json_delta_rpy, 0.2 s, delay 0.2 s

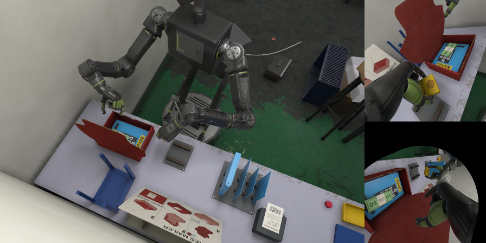R 581 -118 262, 60 26 -75, -48 87 -8, 41, tips 15 8 125, 15 86 126, 6 43 75, -10 40 66, -21 39 59. L 502 125 170, -7 -16 -98, -92 40 0, 35, tips 15 -10 124, 15 -74 125, 7 -45 62, -10 -43 56, -22 -42 51. Base. Camera 880 461 1280, -39 -25 -89, -56 83 1

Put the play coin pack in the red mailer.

{"right": {"position": {"x": -0.2, "y": -0.5, "z": 0.0}}, "left": {"position": {"x": -0.2, "y": -0.5, "z": 0.1}, "grip": 0.21}, "base": {"forward": 7.0, "left": -19.2, "turn_left": -0.6}}
